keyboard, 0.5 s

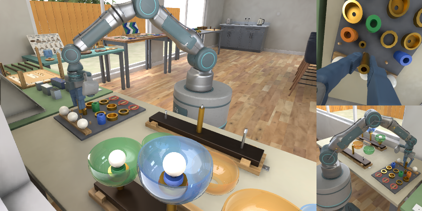R -367 406 811, 0 100 0, 82 0 -57, 20. Base. Camera 484, 0 44 90, 100 -1 0

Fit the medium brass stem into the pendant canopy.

> d95 r40 s39 x9
